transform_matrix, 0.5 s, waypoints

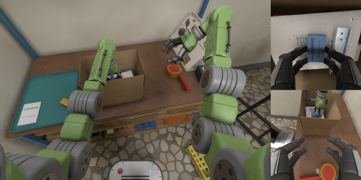R 640 -181 290, -2 66 -75, 97 19 14, 60, tips 19 -38 147, 18 38 146, -18 38 146, -18 -38 146. L 624 144 103, 0 1 -100, -22 98 1, 39, tips 19 28 146, 18 -27 146, -18 -27 146, -18 28 146. Base. Head 0 55. Camera 107 -1 735, 57 0 -82, 0 -100 0
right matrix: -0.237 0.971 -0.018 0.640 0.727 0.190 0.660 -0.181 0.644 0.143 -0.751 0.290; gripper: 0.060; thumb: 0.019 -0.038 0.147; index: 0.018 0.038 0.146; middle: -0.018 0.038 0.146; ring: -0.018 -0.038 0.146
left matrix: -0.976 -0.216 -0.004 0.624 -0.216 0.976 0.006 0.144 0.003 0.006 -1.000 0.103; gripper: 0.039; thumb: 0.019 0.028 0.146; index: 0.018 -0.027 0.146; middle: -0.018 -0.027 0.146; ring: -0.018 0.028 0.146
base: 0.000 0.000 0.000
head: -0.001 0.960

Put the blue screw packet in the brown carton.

right matrix: -0.237 0.971 -0.018 0.640 0.728 0.190 0.659 -0.180 0.643 0.143 -0.752 0.290; thumb: 0.019 -0.038 0.146
left matrix: -0.978 -0.208 -0.005 0.623 -0.208 0.978 -0.003 0.144 0.005 -0.002 -1.000 0.105; gripper: 0.041; thumb: 0.019 0.029 0.146; index: 0.018 -0.028 0.146; middle: -0.018 -0.028 0.146; ring: -0.018 0.029 0.146
